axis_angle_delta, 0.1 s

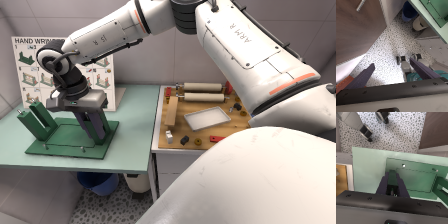R 522 -140 942, 0 0 -100, 79 61 0, 24. L 338 287 1175, 0 0 -100, 0 -100 0, 128. Base. Head -48 42. Camera 129 -60 1334, 50 -55 -67, -74 -67 0

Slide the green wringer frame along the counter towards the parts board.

right position: -2.4 -1.7 0.0; rotation: 0.34 0.20 0.92 0.4; gripper: 0.9
left position: -0.3 -0.1 0.1; rotation: 0.40 -0.91 0.01 0.2
